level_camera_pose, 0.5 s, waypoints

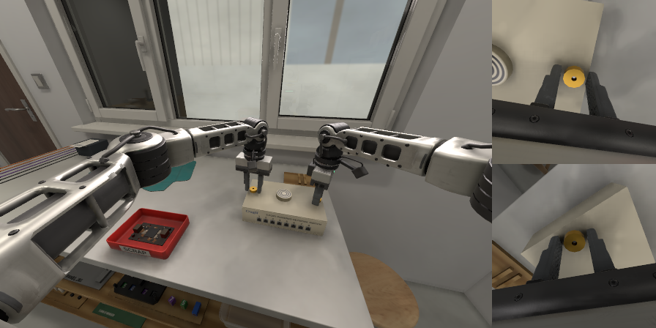R 230 346 412, 0 100 0, -56 0 -83, 34. L 26 346 462, 0 100 0, -94 0 33, 34. Base. Camera 428, 0 48 88, 100 0 0
R557587353500600500444500417034 L506586366500600500406500533034 B500500500

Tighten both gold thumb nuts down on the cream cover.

R557587353500600500558500418034 L506586366500600500436500424034
